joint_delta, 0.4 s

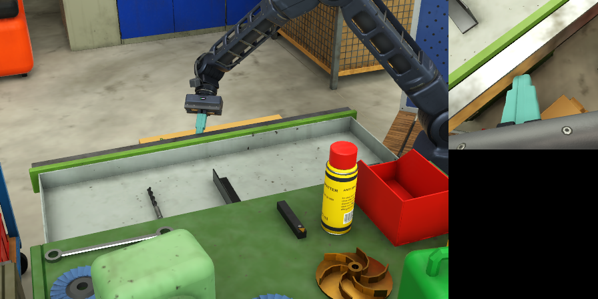R joints 64 36 -19 101 -114 -73 -134, 447 -758 47, 74 21 -64, 27 -96 0, 0. Camera 1775 13 911, -76 -39 -52, -45 89 -2

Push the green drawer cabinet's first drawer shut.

R490493503513505511501500
